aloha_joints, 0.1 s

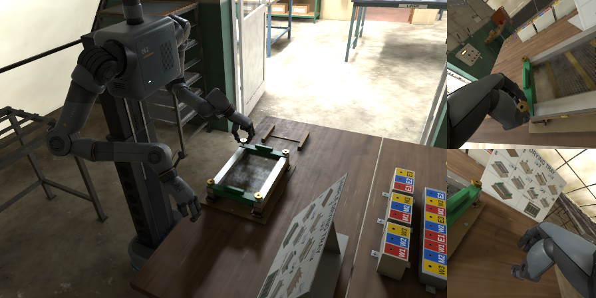R joints -26 34 -18 124 -6 -60 51, 405 -313 100, 1 -1 -100, 95 -32 1, 40, tips 17 19 123, 26 75 125, 6 75 125, -13 40 67. L joints -22 13 -38 120 -33 -75 58, 395 147 109, 0 0 -100, -93 -38 0, 19, tips 17 -28 123, 25 -64 125, 6 -64 125, -14 -43 56. Torso joints 817. Base. Camera 917 -932 893, -41 71 -57, 88 46 -6
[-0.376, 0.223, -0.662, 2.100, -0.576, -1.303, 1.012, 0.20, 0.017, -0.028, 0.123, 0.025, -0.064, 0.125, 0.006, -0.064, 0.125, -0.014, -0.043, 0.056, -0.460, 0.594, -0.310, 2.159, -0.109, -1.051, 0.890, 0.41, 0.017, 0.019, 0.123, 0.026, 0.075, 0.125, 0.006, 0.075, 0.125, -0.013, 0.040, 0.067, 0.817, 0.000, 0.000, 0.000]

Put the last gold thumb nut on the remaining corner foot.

[-0.377, 0.224, -0.661, 2.092, -0.577, -1.294, 1.017, 0.04, 0.019, -0.045, 0.118, 0.024, -0.053, 0.122, 0.006, -0.056, 0.122, -0.013, -0.043, 0.056, -0.460, 0.594, -0.310, 2.159, -0.109, -1.051, 0.890, 0.41, 0.017, 0.018, 0.124, 0.026, 0.076, 0.125, 0.006, 0.075, 0.125, -0.013, 0.040, 0.067, 0.818, 0.000, 0.000, 0.000]
